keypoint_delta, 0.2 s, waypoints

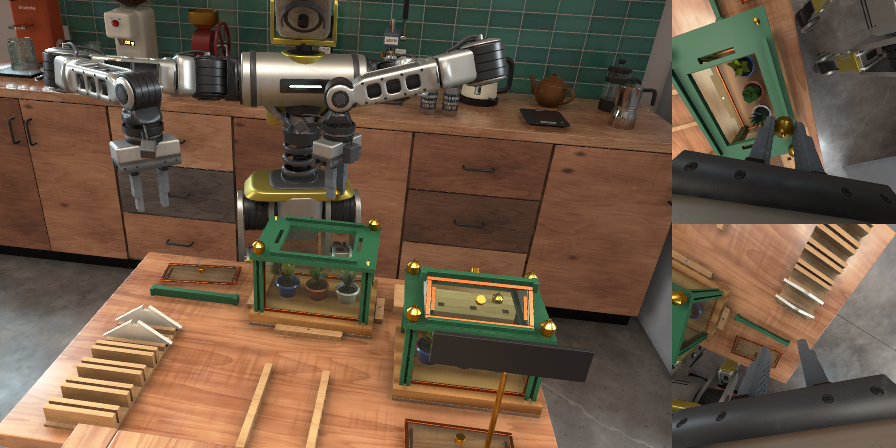R -324 454 943, 0 100 0, -82 0 -57, 35. L 21 485 1098, 0 100 0, 59 0 81, 23. Base. Camera 735, 2 46 89, 100 -5 0

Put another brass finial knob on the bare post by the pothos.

R499500500501500500501500501 L419501508480499485518499516 B500500500
